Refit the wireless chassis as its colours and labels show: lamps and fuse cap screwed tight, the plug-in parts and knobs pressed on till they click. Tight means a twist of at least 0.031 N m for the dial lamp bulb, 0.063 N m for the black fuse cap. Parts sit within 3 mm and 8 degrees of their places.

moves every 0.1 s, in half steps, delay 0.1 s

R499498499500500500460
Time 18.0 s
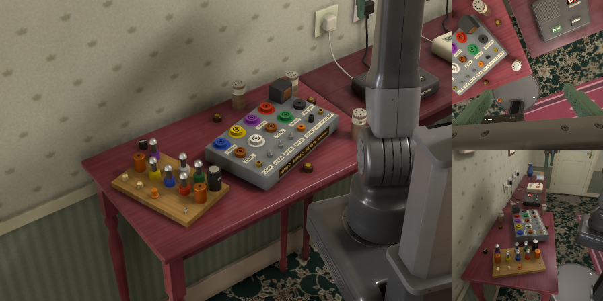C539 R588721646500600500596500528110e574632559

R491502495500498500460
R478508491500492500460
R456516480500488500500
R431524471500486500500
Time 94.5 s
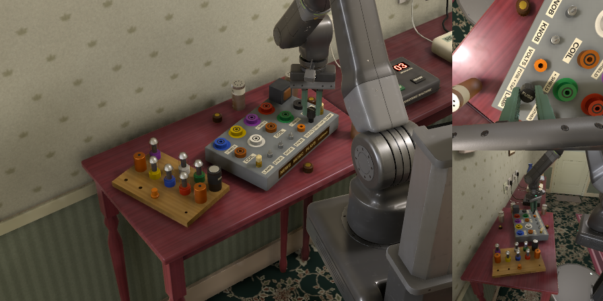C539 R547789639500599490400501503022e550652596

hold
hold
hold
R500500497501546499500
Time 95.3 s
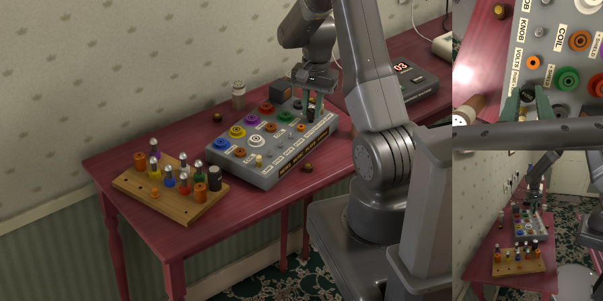C539 R547789639494599492419500558021e552651596

R501500496499608499500
R501500496500608500500
R498500496500608500500
R498500496499606499500
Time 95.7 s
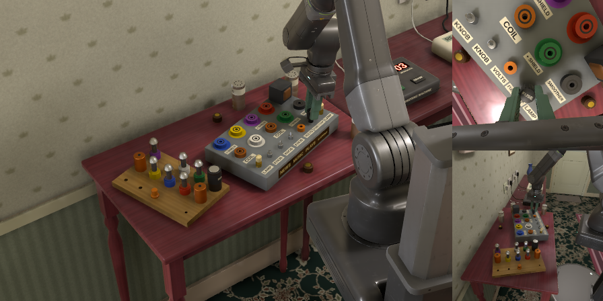C539 R547789639490599500488499599021e553650594

R498500496499606501500
R498500496499608501500
R498500496499608501500
R498500496499606501500
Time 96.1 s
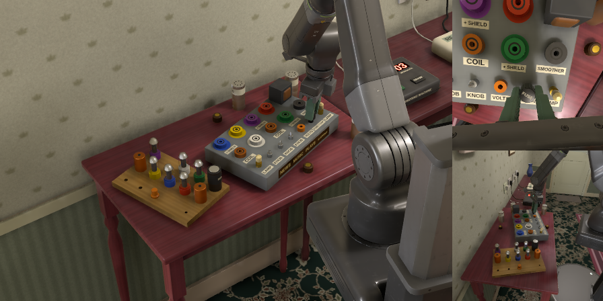C539 R547790639493600507565499576021e551649592

R498500496499606501500
R497500497499608501500
R497498497499608501500
R497498497500608503500
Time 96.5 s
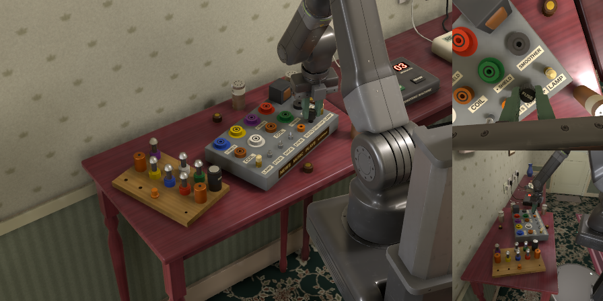C539 R547790639501600510600499504021e548649591

R497498497500606503500
R497498497500606503500
R497498497501608501500
R497498497501608501500
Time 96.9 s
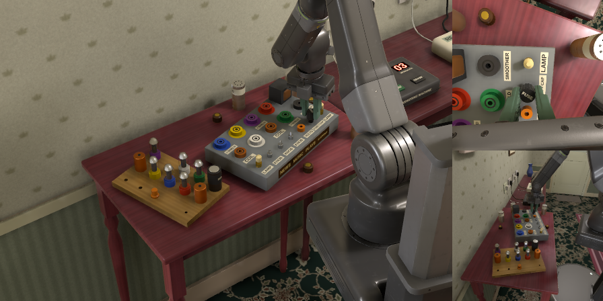C539 R547790639508599507571499430021e546650592

R499498499501608501500
R499498499501608501500
R499498499501606501500
R499498499501606501500
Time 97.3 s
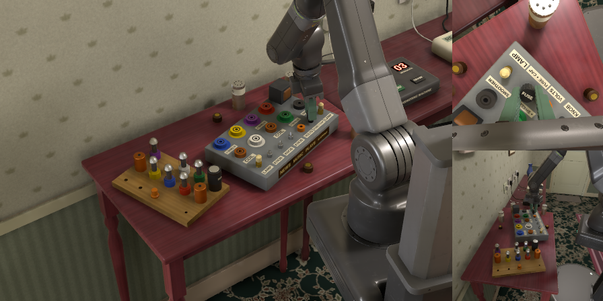C539 R547790639510599499497499400021e546652594

R499498499501608501500
R500498500501608499500
R500498500500600500511
R501498499500564503500
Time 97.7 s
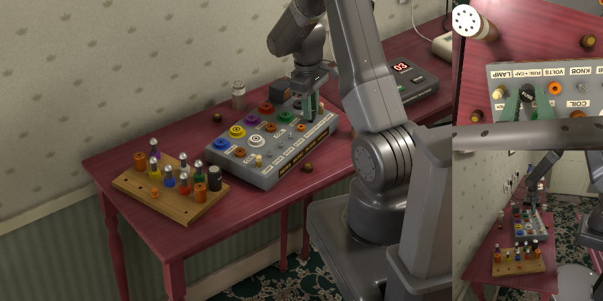C539 R547790639507599492425499434021e548653596

R503498500501524501500
hold
R500498500500500500500
hold
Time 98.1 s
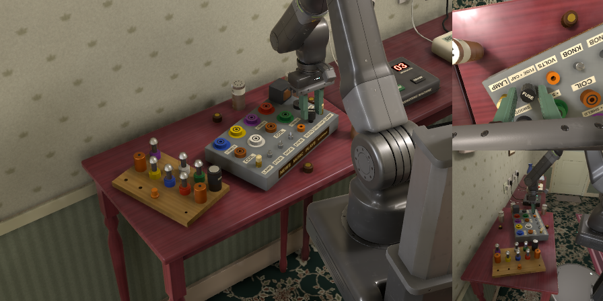C539 R548790639504599491414499450032e548652596

hold
hold
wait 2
R498498496501458499500
R498498496504414498500
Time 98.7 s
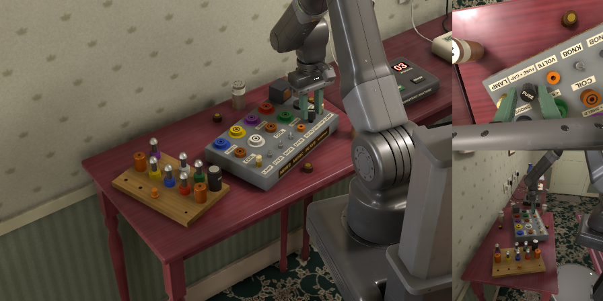C539 R547790639505599491421499439032e548652596

R500500497504398501500
R501500499501396501500
R501500499500396503500
R500498497500398503500
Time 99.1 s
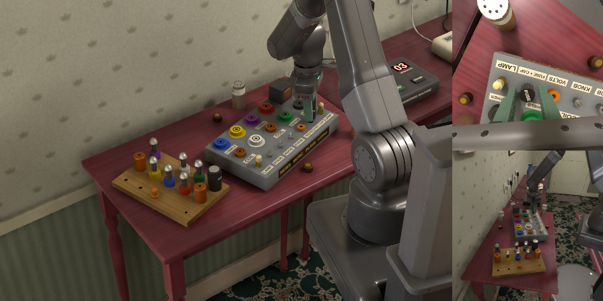C539 R547790639508600499488500401032e547651594

R501498499500398503500
R501500499500396503500
R501500499499396501500
R501498499499396501500
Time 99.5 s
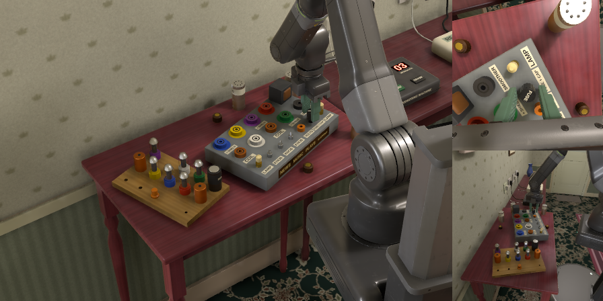C539 R547790639505600504562500421032e547650593

R500498497497396503500
R500498497496396502500
R501498499497396500500
R501500499499396501500
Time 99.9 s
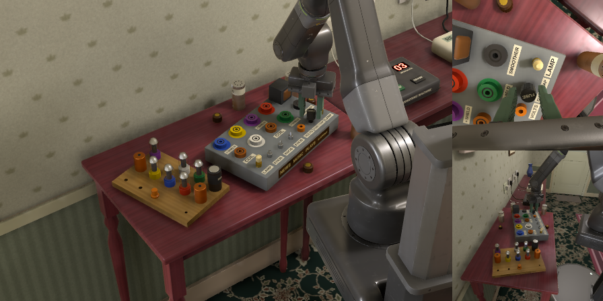C539 R547790639501600503599500489032e549650593

R501500499497396500500
R501498499499396499500
R500498497499396499500
R500498497499396499500
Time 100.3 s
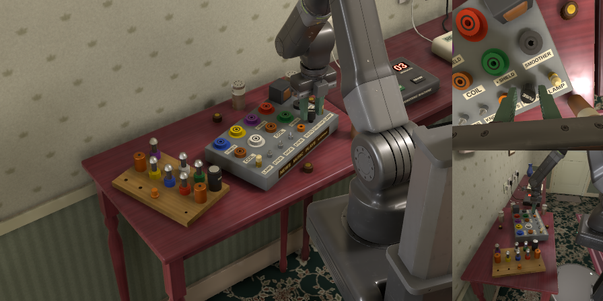C539 R547790639499600501577500563032e549650593

R501498499500396497500
R501498499500404497483
R500500497499440499500
R501500499499478499500
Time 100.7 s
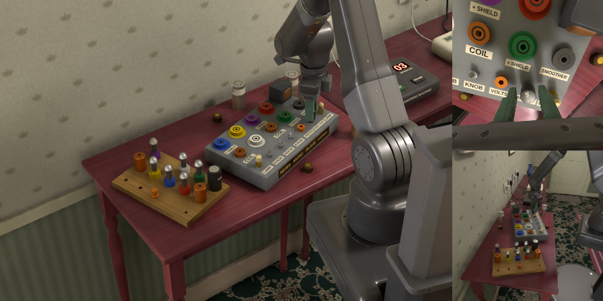C539 R547790639500600500523500597031e549650594

R501498499
hold
hold
R501498499500502500491
hold
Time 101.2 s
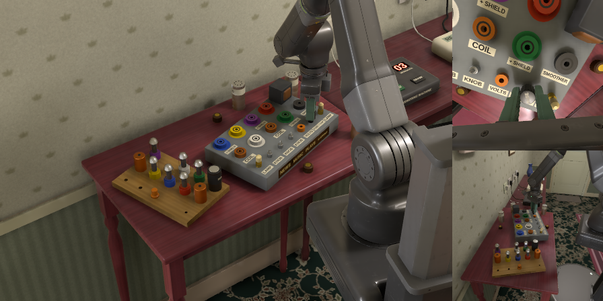C539 R547790639500600500521500598022e549650594

hold
R503498497501548499500
R503498497500596500500
R501498496500612500500
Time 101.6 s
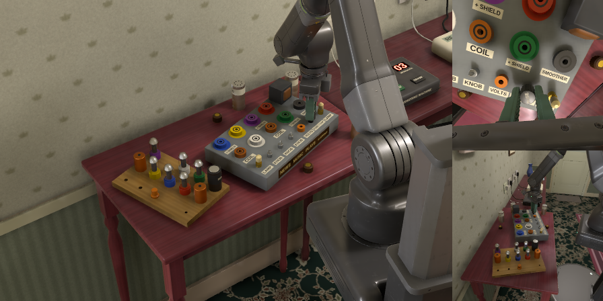C539 R547790639500600500545500589021e549650594

R501498496500612500500
R501498496500612500500
R501498496500614500500
R501498496500614500500
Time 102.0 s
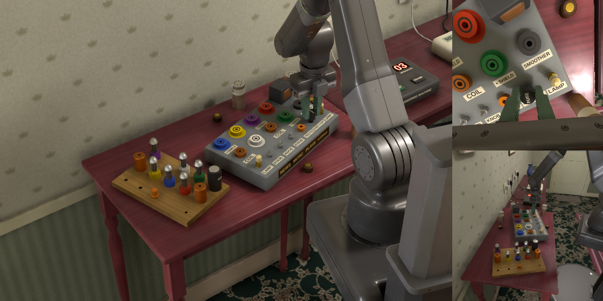C539 R547790640500600500597500525021e549650594

R500498494500614500500
R500498494500614500500
R498498496499614501500
R498498496499614501500
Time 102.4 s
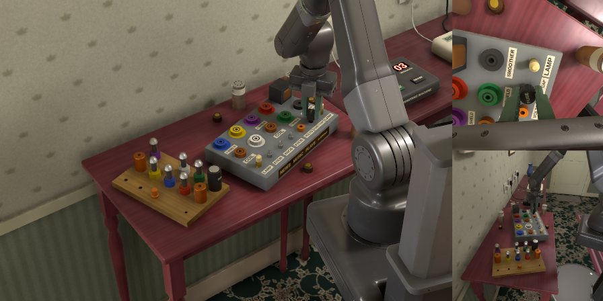C539 R548790640500600500582500442021e549650594

R498498496500614500500
R498498496500614500500
R498498496499614501500
R497498497499614501500
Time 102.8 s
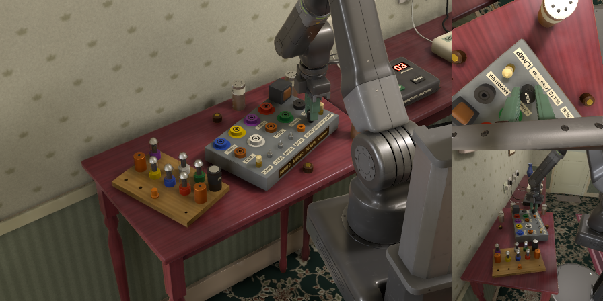C539 R548790639500600500509500400021e549651594

R497498497500614500500
R497498497500614500500
R497498497501606501511
R497498497501568501500
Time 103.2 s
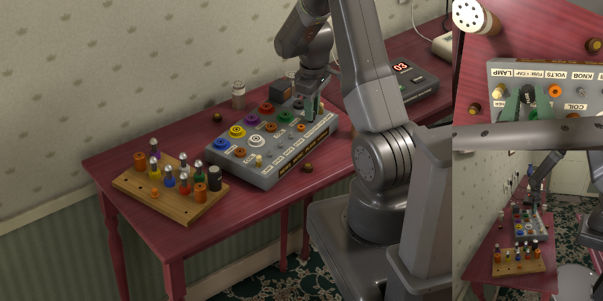C539 R548790639501600500431500428021e549650594

R499498499499528501500
hold
R499498499500502500500
hold
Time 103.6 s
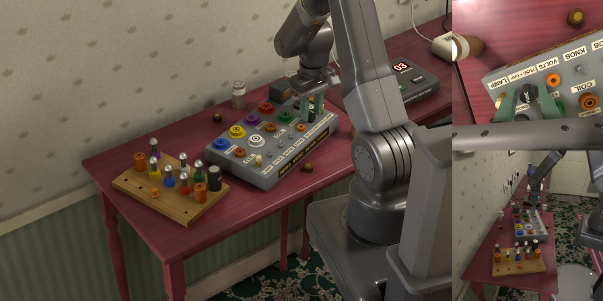C539 R547790639500600499417500445032e549651594

hold
hold
hold
R501498499501454501500
R501498499501410501500
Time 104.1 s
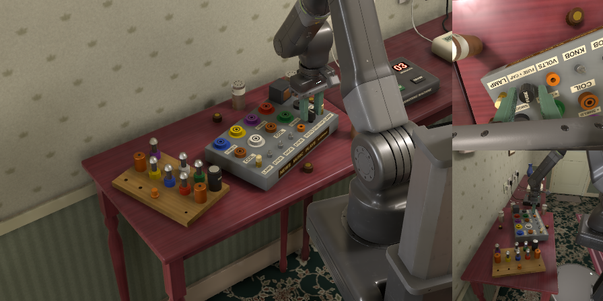C539 R547790639500600500425500434032e549650594

R501500499500396500500
R501500499500394500500
R500498497500394500500
R500498497500394500500
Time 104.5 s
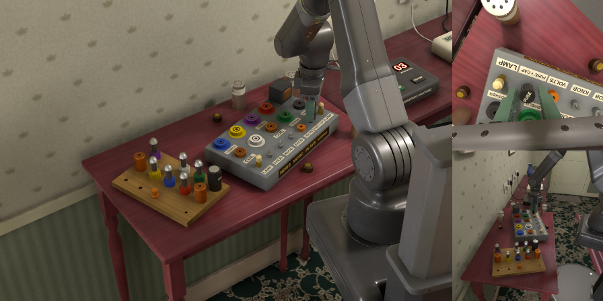C539 R547790639500600500496500400032e549650594

R501500499500394500500
R501500499500394500500
R501498499500394500500
R501498499500394500500
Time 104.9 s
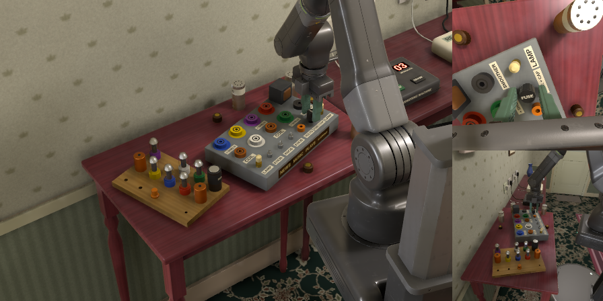C539 R547790639500600500570500428032e549651594

R501498499500394500500
R500500497500394500500
R500500497500394500500
R501498499500394500500
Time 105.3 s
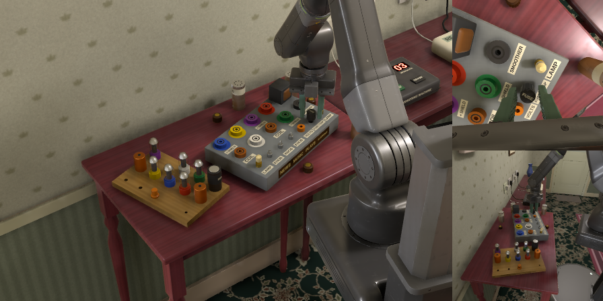C539 R547790639500600500600500501032e549651594

R501498499500394500500
R501498499501394501500
R500498497500394500500
R500498497500402500483
